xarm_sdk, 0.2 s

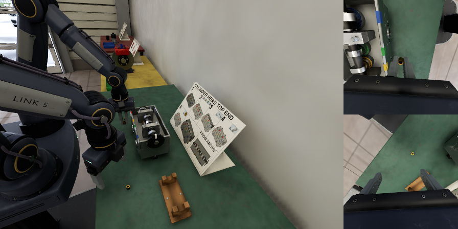R 291 -280 206, 0 0 -100, 76 65 0, 93. L 393 8 156, 0 0 -100, -97 24 0, 12. Base. Camera 297 -611 629, 41 71 -58, 88 -46 5
right.set_servo_cartesian([291.5, -279.9, 206.0, 179.7, 0.0, 130.3])
right.set_gripper_position(718)
left.set_servo_cartesian([392.9, 7.6, 156.4, -179.7, -0.1, -103.9])
left.set_gripper_position(93)
base.move(0.0, 0.0, 0.0)

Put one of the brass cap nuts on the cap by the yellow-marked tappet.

right.set_servo_cartesian([291.3, -280.0, 206.0, 179.7, 0.0, 130.3])
left.set_servo_cartesian([428.5, 29.3, 190.5, -179.8, 0.1, -97.1])
left.set_gripper_position(0)
